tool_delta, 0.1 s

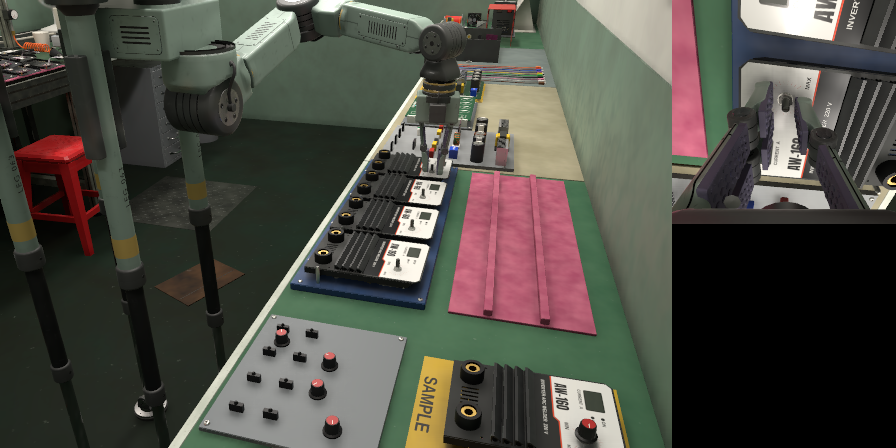R 202 411 1100, 0 100 0, -99 0 15, 17. Base. Camera 1264, 0 45 89, 100 0 0

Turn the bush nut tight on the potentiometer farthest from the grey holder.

R501500501500500494493 B500500500
